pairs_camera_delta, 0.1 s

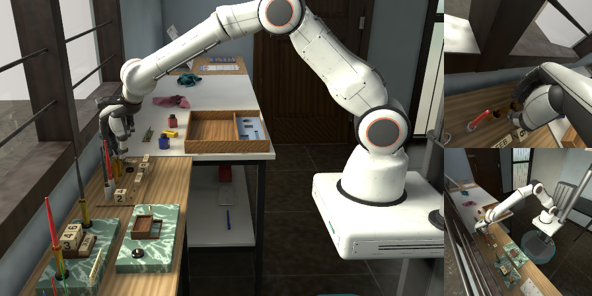R -326 13 1262, 0 92 39, -66 -29 69, 31, tips 22 40 177, 34 92 178, 9 92 178, -15 57 94, -30 56 84. Base. Camera 592, -1 -92 -39

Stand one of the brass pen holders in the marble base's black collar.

position x=+1 y=+15 z=+4 rotation rx=+0.0 ry=+0.2 rz=-0.5 grip=-1 thumb thumb_x=+0 thumb_y=+1 thumb_z=-1 index index_x=+0 index_y=+0 index_z=+0 middle middle_x=+0 middle_y=+0 middle_z=+0 ring ring_x=+1 ring_y=+0 ring_z=+0 little little_x=+1 little_y=+0 little_z=-1
